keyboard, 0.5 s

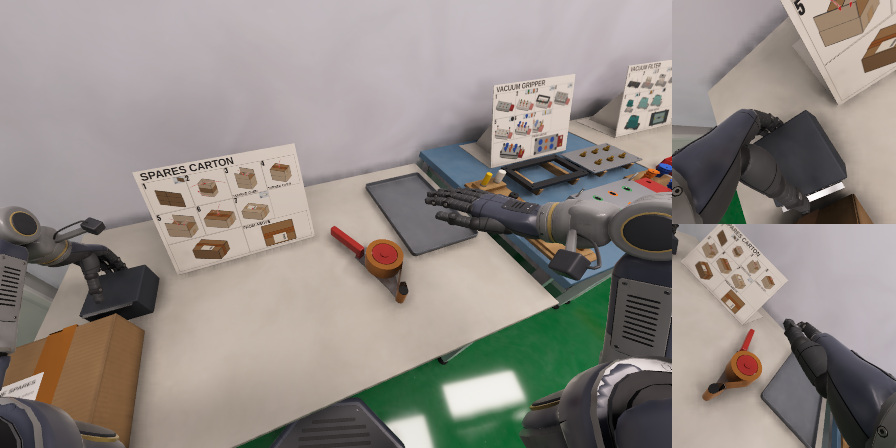R 250 367 300, -16 97 20, -60 -26 76, 30, tips 55 104 74, 27 143 97, 5 153 102, -17 145 98, -40 123 85. L -553 529 294, 14 93 -34, 35 -37 -86, 96, tips 15 13 123, 22 -108 123, 4 -109 125, -12 -109 121, -28 -105 102. Base. Head -3 47. Camera 1380, 0 73 68, 100 0 0

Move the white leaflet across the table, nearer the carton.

R> x1 L> a1 r48 w5 x1 index -1 -4 -1 middle -1 -4 0 ring -1 -2 -1
